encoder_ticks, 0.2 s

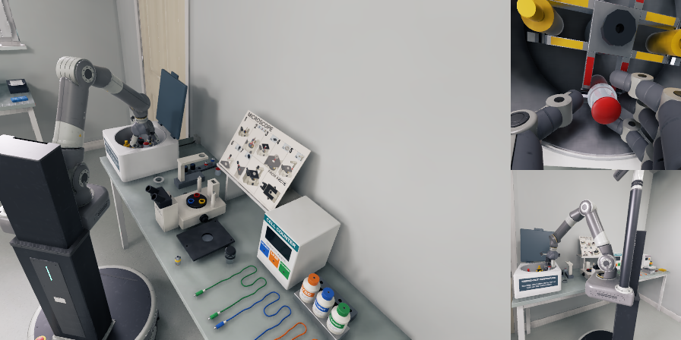R joints -2 20 -12 112 -2 49 8, 578 -63 935, 13 3 -99, 79 -61 9, 44, tips 0 -28 175, 30 25 177, 0 39 181, -30 24 177. Torso joints 699. Base. Camera -810 -751 1844, 83 4 -56, 13 -98 12
2025,2271,1908,3321,2023,2607,2137,44,0,-28,175,30,25,177,0,39,181,-30,24,177,699,0,0,2048

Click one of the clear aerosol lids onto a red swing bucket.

2025,2270,1908,3321,2023,2607,2137,45,0,-34,176,30,32,178,0,34,179,-30,32,178,699,0,0,2048
